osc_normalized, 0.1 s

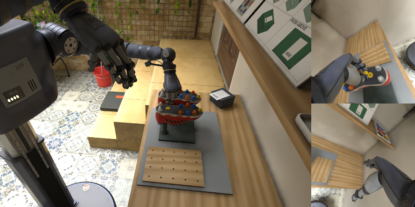R 438 55 613, 0 0 -100, 100 0 0, 96, tips 15 -12 123, 21 106 124, 4 106 125, -13 107 122, -28 104 102. L 422 465 248, 0 -1 -100, -61 80 -1, 7, tips 15 -35 124, 23 -59 126, 6 -56 125, -10 -42 58, -22 -41 53. Base. Camera 718 -269 843, -35 71 -61, 89 45 0

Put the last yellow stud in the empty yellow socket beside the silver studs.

[0.000, 0.000, 0.000, 0.000, 0.000, 0.000, -1.00, 0.000, 0.000, 0.000, 0.000, 0.000, 0.000, 0.000, 0.000, 0.000, 0.000, 0.000, 0.000, 0.000, 0.000, 0.000, 0.000, 0.000, -0.044, 0.000, 0.000, 0.000, 1.00, 0.000, 0.000, 0.000, 0.000, 0.000, 0.000, 0.000, 0.000, 0.000, 0.000, 0.000, 0.000, 0.000, 0.000, 0.000, 0.000, 0.000, 0.000]
